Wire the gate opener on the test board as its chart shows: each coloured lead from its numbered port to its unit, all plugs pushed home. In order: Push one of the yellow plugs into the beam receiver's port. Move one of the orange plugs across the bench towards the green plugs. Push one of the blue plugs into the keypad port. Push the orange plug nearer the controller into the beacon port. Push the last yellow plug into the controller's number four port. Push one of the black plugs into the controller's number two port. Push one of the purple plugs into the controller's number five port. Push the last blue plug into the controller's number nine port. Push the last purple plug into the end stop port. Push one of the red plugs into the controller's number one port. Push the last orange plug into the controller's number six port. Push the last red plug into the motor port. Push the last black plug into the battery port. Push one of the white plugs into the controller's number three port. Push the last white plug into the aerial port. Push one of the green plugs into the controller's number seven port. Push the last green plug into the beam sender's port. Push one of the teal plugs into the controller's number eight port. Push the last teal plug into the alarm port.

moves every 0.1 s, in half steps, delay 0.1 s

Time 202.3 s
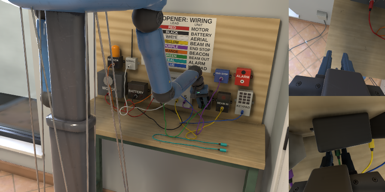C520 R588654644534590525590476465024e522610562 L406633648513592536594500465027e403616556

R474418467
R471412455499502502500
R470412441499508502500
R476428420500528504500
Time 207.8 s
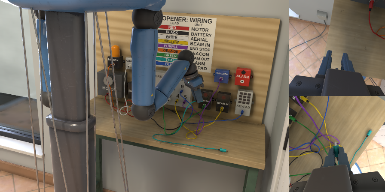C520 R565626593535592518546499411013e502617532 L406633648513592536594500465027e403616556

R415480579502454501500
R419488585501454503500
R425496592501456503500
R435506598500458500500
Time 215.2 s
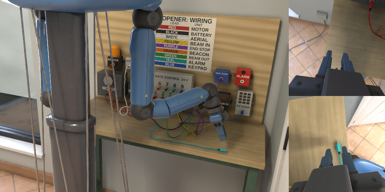C520 R595662554535593489470500405027e500617532 L406633648513592536594500465027e403616556

hold
hold
hold
R498510499
R497522501
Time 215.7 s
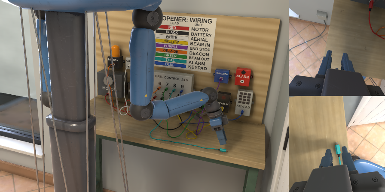C520 R595665554536593489470500405027e500617532 L406633648513592536594500465027e403616556

R497530501
R500532500
R500530500
R500524500
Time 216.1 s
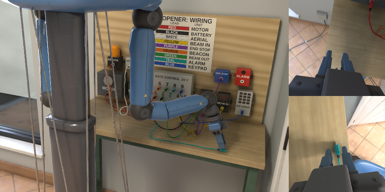C520 R595672554536593488470500405027e499617532 L406633648513592536594500465027e403616556

R500514500500498500500
R500508500
R500504500
hold
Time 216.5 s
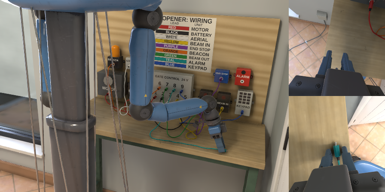C520 R595675554536593489470500404027e499617532 L406633648513592536594500465027e403616556

hold
R500500500500500500473
hold
hold
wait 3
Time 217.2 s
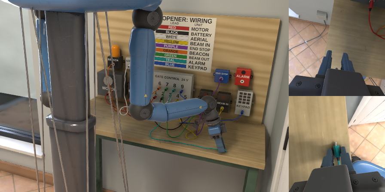C520 R595675554536593489470500404014e499617532 L406633648513592536594500465027e403616556

hold
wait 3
R499476502
R500450504500496500500
R501430507500488500500
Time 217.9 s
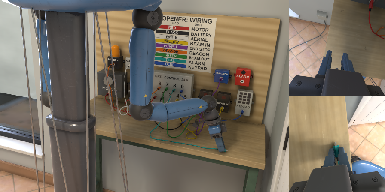C520 R595671554536593489471500404013e499617532 L406633648513592536594500465027e403616556

R502418510500478500500
R505406518500468500500
R508398524499462502500
R510398529499458502500
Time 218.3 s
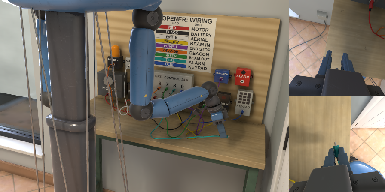C520 R595652557537593496490500401013e502617533 L406633648513592536594500465027e403616556

R514398536500454500500
R517402544500452500500
R520406552500450500500
R524408560501450498500
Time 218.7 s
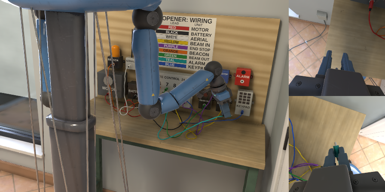C520 R598630566537593509525500403013e515616538 L406633648513592536594500465027e403616556

R531414566502450496500
R536424573504448491500
R542432578506450487500
R549446583504452491500
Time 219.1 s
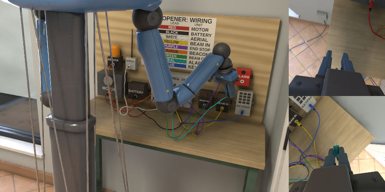C520 R606612581535591525560499420013e532611545 L406633648513592536594500465027e403616556

R554460586499454497500
R557482585496456505500
R557500585493458510500
R553516583494464508500
